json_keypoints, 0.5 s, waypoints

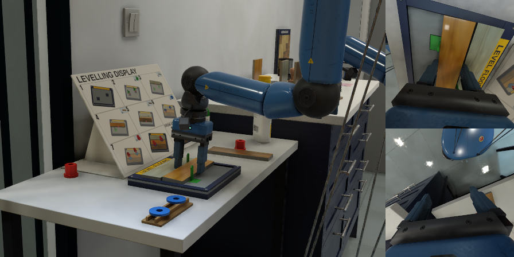R 279 -233 1025, 0 0 -100, 0 100 0, 94. L 412 244 923, 6 2 -100, 95 29 6, 55. Base. Camera -417 1165 1290, 65 -73 -21, -74 -67 2
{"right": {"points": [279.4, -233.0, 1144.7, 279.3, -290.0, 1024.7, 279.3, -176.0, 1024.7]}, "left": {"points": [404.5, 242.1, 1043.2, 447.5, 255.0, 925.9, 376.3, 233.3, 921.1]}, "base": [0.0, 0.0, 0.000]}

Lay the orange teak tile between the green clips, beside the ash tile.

{"right": {"points": [279.2, -232.3, 1144.9, 279.2, -289.3, 1025.0, 279.1, -175.3, 1024.9]}, "left": {"points": [404.3, 241.8, 1044.3, 454.6, 256.9, 927.5, 369.1, 230.7, 921.6]}, "base": [-0.6, 0.3, 0.000]}
